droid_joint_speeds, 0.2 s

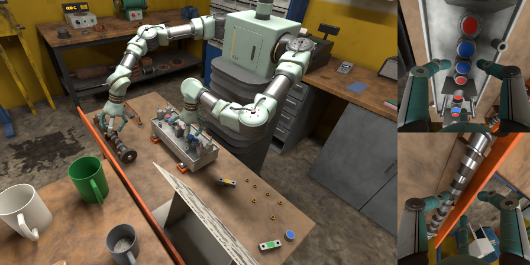R joints 85 27 -111 64 -115 60 -151, 686 -230 110, 34 0 -94, 94 0 34, 61, tips 0 -39 146, 33 19 146, -34 19 147. L joints 70 18 -88 108 -147 111 91, 421 20 122, 3 -2 -100, 79 62 1, 107, tips 0 36 146, 31 -18 146, -97 -56 127. Torso joints 496. Base. Camera 885 609 780, -50 -57 -65, -77 63 5

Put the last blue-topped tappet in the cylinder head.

[0.00, 0.00, 0.00, 0.00, 0.00, 0.00, 0.00, 0.57, 0.000, 0.000, 0.000, 0.000, 0.000, 0.000, 0.000, 0.000, 0.000, 0.05, 0.00, 0.02, 0.03, 0.04, 0.05, 0.00, 0.25, 0.000, 0.000, 0.000, 0.000, 0.000, 0.000, 0.000, 0.000, 0.000, 0.000, 0.000, 0.000, 0.00]
